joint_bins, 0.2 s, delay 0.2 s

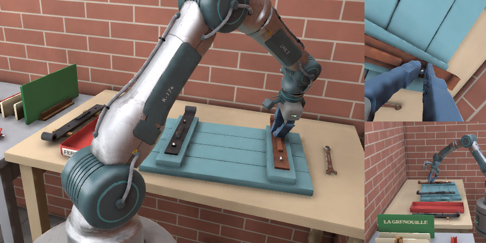R joints 37 31 92 25 47 18, 584 -316 57, 35 13 -93, 87 31 37, 11. Torso joints 29. Base. Camera -460 -280 518, 88 23 -41, 27 -96 4

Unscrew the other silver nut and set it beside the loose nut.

127 143 100 118 165 70 29 128 128 128 128
